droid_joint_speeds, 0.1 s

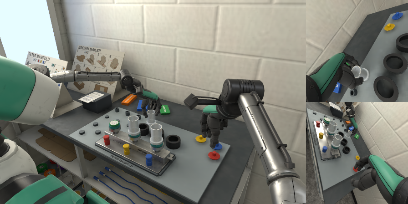R joints 132 74 -103 108 109 -68 -7, 493 -259 186, 1 0 -100, 75 66 0, 34, tips 15 22 124, 24 71 126, 6 72 125, -10 40 66, -22 39 60. L joints 113 27 -112 68 101 -45 12, 682 98 60, 0 0 -100, -88 47 0, 34, tips 15 -21 124, 21 -70 125, 4 -70 126, -12 -64 122, -27 -66 110. Torso joints 222. Base. Camera -6 -434 564, 71 54 -45, 59 -80 -2

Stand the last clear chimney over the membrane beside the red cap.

[0.04, -0.01, 0.03, -0.02, 0.02, -0.04, 0.01, 0.65, 0.000, 0.000, 0.000, 0.000, 0.000, 0.000, 0.000, 0.000, 0.000, 0.000, 0.000, 0.000, 0.000, 0.000, 0.000, 0.29, -0.03, -0.22, 0.03, 0.29, 0.00, -0.06, 0.80, 0.000, 0.000, 0.000, 0.000, 0.000, 0.000, -0.001, 0.015, 0.004, 0.000, 0.000, 0.000, 0.000, 0.000, 0.000, -0.017, 0.000, 0.000, 0.00]
